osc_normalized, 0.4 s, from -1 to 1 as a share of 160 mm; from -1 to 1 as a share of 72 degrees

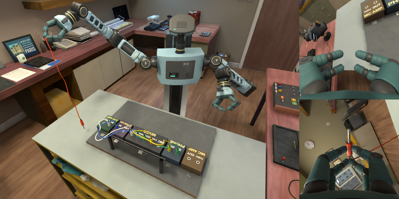R 368 -685 552, 74 -55 -39, 0 57 -82, 8, tips 18 -11 130, 19 13 130, -19 4 130, -19 -6 130. L 489 209 172, 77 0 -64, -42 -76 -50, 22, tips 19 19 109, 19 -19 109, -19 -19 109, -19 19 109. Base. Camera 1163 -142 777, -79 -6 -61, -5 100 -4

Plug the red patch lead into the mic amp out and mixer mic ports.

[0.002, 0.004, 0.002, 0.000, 0.000, 0.000, 1.00, 0.000, 0.000, 0.000, 0.000, 0.000, 0.000, 0.000, 0.000, 0.000, 0.000, 0.000, 0.000, 0.001, 0.003, -0.001, 0.000, 0.000, 0.000, 0.61, 0.000, 0.000, 0.000, 0.000, 0.000, 0.000, 0.000, 0.000, 0.000, 0.000, 0.000, 0.000, 0.145, 0.605, -0.169]
